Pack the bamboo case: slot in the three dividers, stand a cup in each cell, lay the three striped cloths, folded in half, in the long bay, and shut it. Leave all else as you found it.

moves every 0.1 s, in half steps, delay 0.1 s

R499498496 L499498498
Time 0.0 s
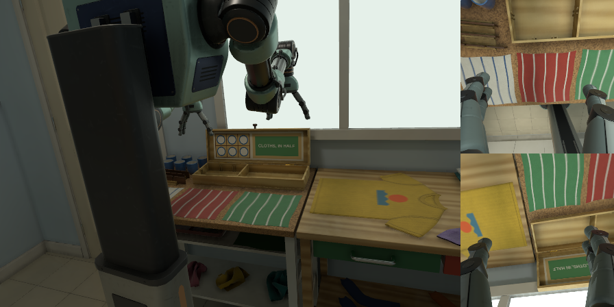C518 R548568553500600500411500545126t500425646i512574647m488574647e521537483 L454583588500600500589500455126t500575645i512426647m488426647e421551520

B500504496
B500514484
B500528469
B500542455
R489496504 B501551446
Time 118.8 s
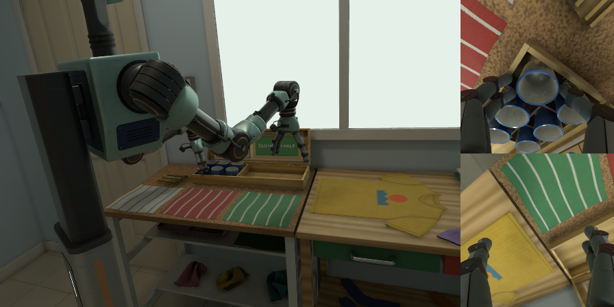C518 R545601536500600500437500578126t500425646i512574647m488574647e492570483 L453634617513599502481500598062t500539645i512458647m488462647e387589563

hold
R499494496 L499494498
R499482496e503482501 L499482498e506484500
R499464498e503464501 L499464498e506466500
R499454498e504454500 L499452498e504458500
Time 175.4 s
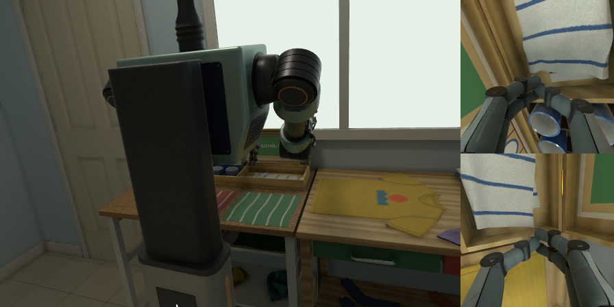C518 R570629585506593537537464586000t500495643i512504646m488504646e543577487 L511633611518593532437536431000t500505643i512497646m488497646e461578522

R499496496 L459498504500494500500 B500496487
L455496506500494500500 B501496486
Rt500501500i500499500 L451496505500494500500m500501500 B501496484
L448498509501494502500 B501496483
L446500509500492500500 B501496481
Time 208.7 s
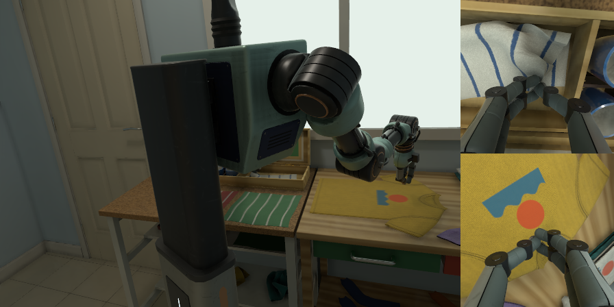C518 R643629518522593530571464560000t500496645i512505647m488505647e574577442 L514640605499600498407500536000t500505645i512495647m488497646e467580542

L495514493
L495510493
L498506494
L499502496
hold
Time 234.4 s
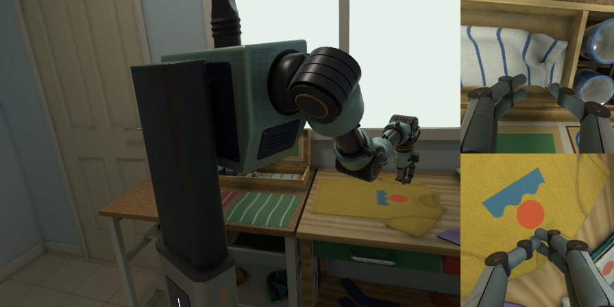C518 R643629518522593530571464560000t500496645i512505647m488505647e574577442 L518629609496600499407497536040t500530645i512473647m488473647e473576545

L508476486498500494500m500497500
L505484490
L502490493t500499500m500501500
Lm500501500
hold
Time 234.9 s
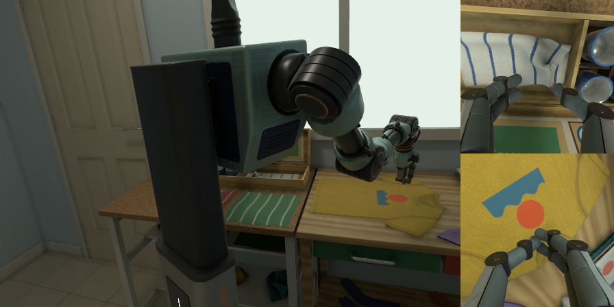C518 R643629518522593530571464560000t500496645i512505647m488505647e574577442 L519625607498600498407499536042t500530645i512471647m488471647e472577545

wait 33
L499500498t500495500i500505500m500505500
L496506501t500488500i500512500m500512500
L495512504i500512500m500512500
L494516507t500497499i500503499m500503499
L493518509t500489496i500509497m500509497
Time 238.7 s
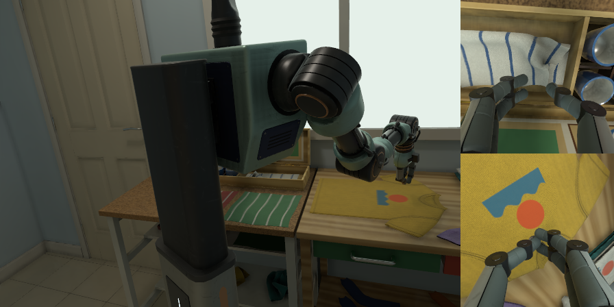C518 R643629518522593530571464560000t500496645i512505647m488505647e574577442 L518628609498600498407499536022t500520645i512481647m488481647e472576545

L493520509t500498499i500502499m500503499
L493520509t500489497i500509498m500509498
L492520507501500502500t500485494i500513496m500513496
L493520505t500502502i500500501m500499501
L495522504t500501502i500500501m500501501
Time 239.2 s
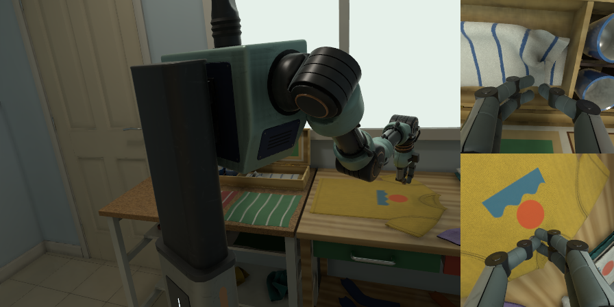C518 R643629518522593530571463560000t500496645i512505647m488505647e574577442 L516635611497600497407499536000t500506640i512491643m488492643e474575546

L496522501t500511505i500493503m500492503
L496522501
L498522501
L500520500i500498501
L499514498
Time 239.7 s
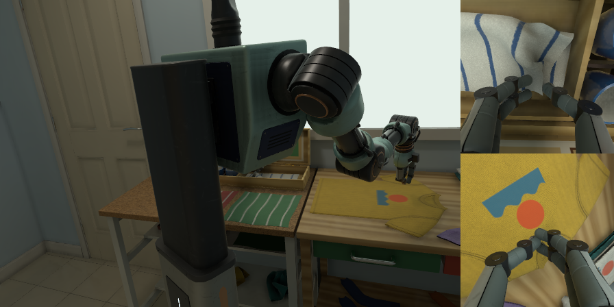C518 R643629518522593530571464560000t500496645i512505647m488505647e574577442 L516642613497600498407499536015t500517645i512485646m488485646e476575546

L497510497
hold
hold
hold
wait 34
L501500497
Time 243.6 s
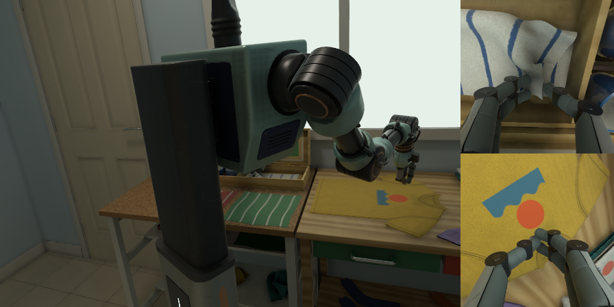C518 R643629518522593530571464560000t500496645i512505647m488505647e574577442 L516643613497600498407498536016t500517645i512484647m488484646e476575546

L501502497
L501504497
L499502496
hold
hold
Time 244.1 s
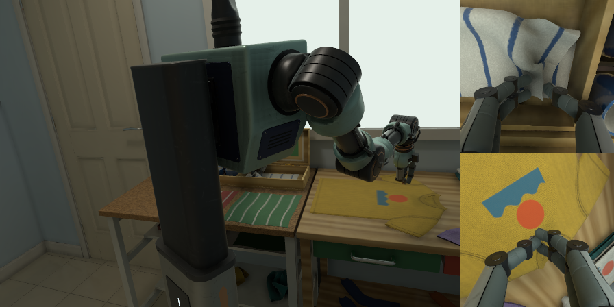C518 R643629518522593530571464560000t500496645i512505647m488505647e574577442 L516645613497600498407498536016t500517645i512484647m488484646e477575546

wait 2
L499498498
L499500498
L500500496
L500502496
L499504496
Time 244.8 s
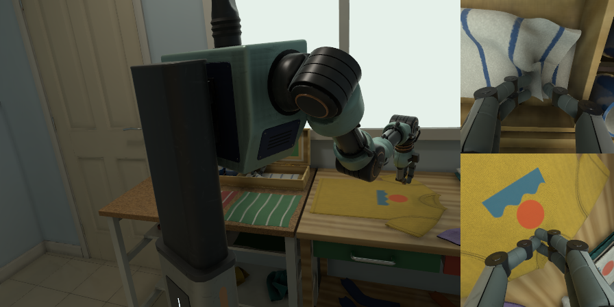C518 R643629518522593530571464560000t500496645i512505647m488505647e574577442 L516645613497600498407498536016t500517645i512484647m488485646e477575546

Lm500499501
hold
hold
L499504496
hold
Lm500498502
Li500499500m500497502
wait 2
Lm500496502
L499504496500498500500t500506501i500494500m500489502
Lt500507501m500487502
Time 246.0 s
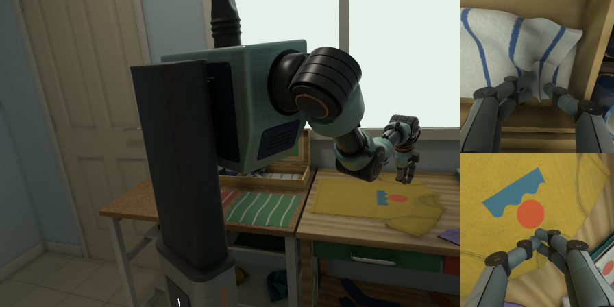C518 R643629518522593530571463560000t500496645i512505647m488505647e574577442 L516645613498600498407499536017t500518645i512483646m488485646e477575546

L500502496t500507500m500486502
L502502495m500487502
L504504494m500489502
hold
Lt500499500
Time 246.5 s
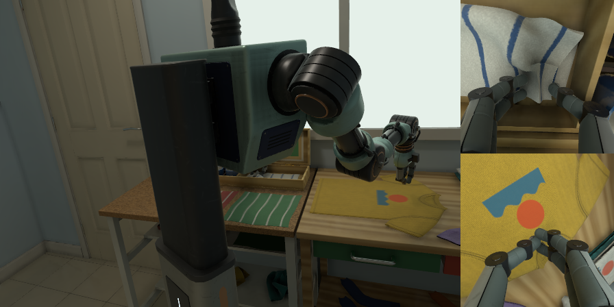C518 R643629518522593530571463560000t500496645i512505647m488505647e574577442 L517645613498600498407499535030t500525645i512478646m488477646e478575545

Lt500498500i500501500m500498501
L500502496t500494498i500504499m500503499
Lt500491497i500507498m500506498
L500502496t500493498i500506499m500506499
Lt500497499i500503499m500503500
Lt500501501i500500501m500501501
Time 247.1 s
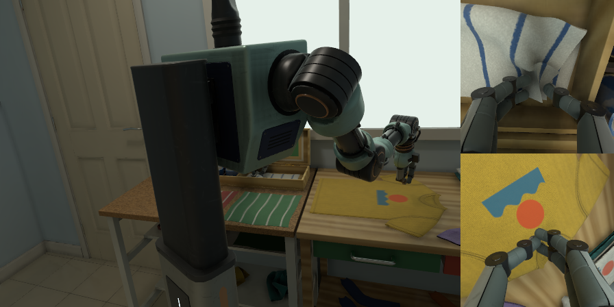C518 R643629518522593530572463560000t500496645i512505647m488505647e574577442 L517646612498600498407499536017t500517643i512484645m488482645e478575545

hold
Lt500503501m500499501
Lt500502501
Li500499500m500499501
Lt500501501
hold
hold
Lt500501500
hold
hold
hold
hold
Lm500498501
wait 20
Li500498500
L500502496501498502500t500504501i500494501m500495502
Lt500509501i500490501m500490502
Lt500510501i500488501m500488502
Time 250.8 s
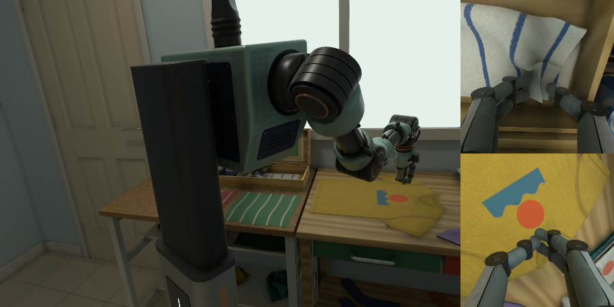C518 R643629518522593530571463560000t500496645i512505647m488505647e574577442 L517645612498600498406498535023t500522645i512481646m488482645e478575545

L502502495t500508500i500489500m500487501
Li500491500m500487501
Li500493500m500489501
L502502495i500494501m500490502
Lm500491502
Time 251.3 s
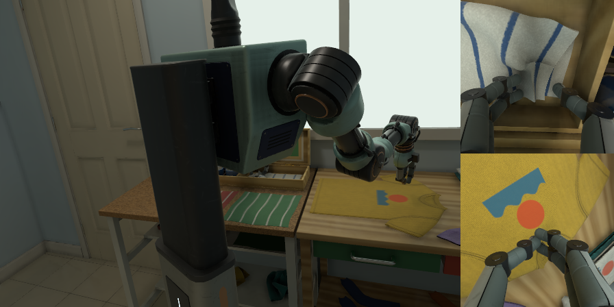C518 R643629518522593530571463560000t500496645i512505647m488505647e574577443 L517645612498600499406498535044t500531646i512469646m488471646e478575545

hold
L500500494i500499500
hold
Li500502500
Li500503500m500497501
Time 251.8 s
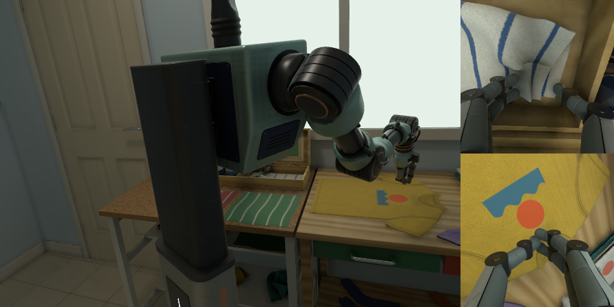C518 R643629518522593530571463560000t500496645i512505647m488505647e574577442 L517645612498600499406498535046t500531646i512469647m488467647e478575545

hold
Lm500498501
hold
Li500501500m500499501
hold
Lm500499501
Lm500500501
hold
hold
L499502496
Lm500501500
hold
hold
Lm500501500
hold
hold
Lm500502500
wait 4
R499494498 L499498496m500502500
R499482498e503482501 L499486496e509482501
R499466498e503464501 L499468496e509464501
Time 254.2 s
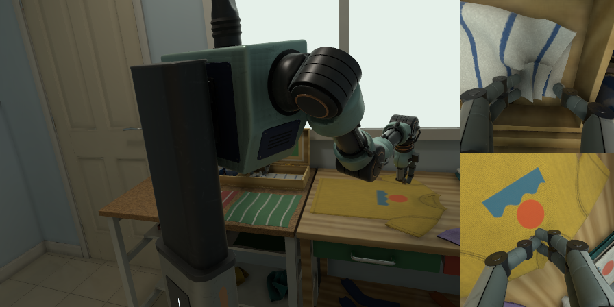C518 R643628518522593530572464560000t500496645i512505647m488505647e574576442 L518645612498600498406498535044t500531646i512470647m488470647e478574545

R499452496e503454501 L499450496e507454502
R498446494e503454501 L498444494m500499500e503454501
R499450496e503454503 L499448496e505454502
R499456498e505454502 L499454498e507454502
R499468498e504456500 L499466498e509456501
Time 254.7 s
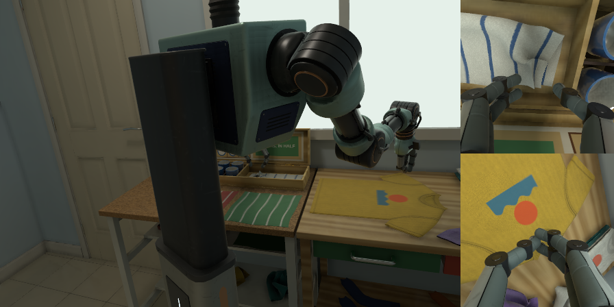C518 R643616518522593530571463560000t500496645i512505647m488505647e574564443 L517632612497600498406498535044t500531646i512470647m488470647e478563545

R499482498e504466500 Le511466500
L500494496
hold
R500496496
hold
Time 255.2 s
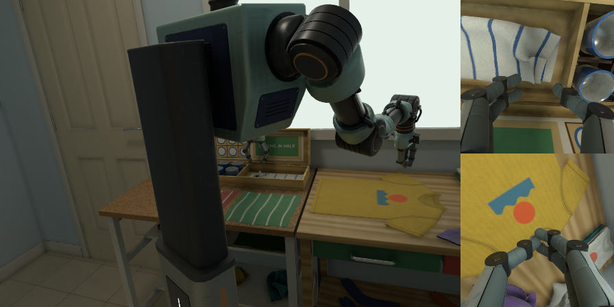C518 R643613518522593530572464560000t500496645i512505647m488505647e574560442 L518629612497600498406498535044t500531646i512470647m488470647e479559545

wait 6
L499496496
hold
hold
hold
R495500493499500503500t500500501i500499499 L508494486500496500500t500495500i500505500m500505500
R491504488t500494501i500505500m500505500 L519490476500492500500t500494499i500505499m500505499
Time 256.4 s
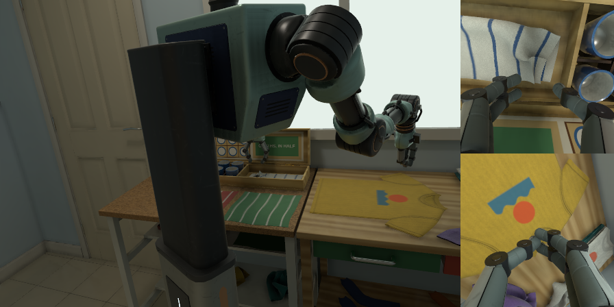C518 R642613518522593530572464560000t500496645i512505647m488505647e574560442 L518629611497600498406498534043t500531646i512470647m488471647e478559545

R487506483498500505500t500485501i500513500m500514500 L531486463497486499500t500497500i500503500m500503500
R484508480496500508500t500481500i500519500m500519500 L540482453497480499500t500494498i500505499m500505499
R483510477495500510500t500483500 L548480446497478499500t500486496i500511498m500510498
R480512475495500510500t500490499 L549480443497476499500t500497500i500502500m500502500
R481512477495500510500m500505500 L551482441497474499500t500504502i500498501m500498501
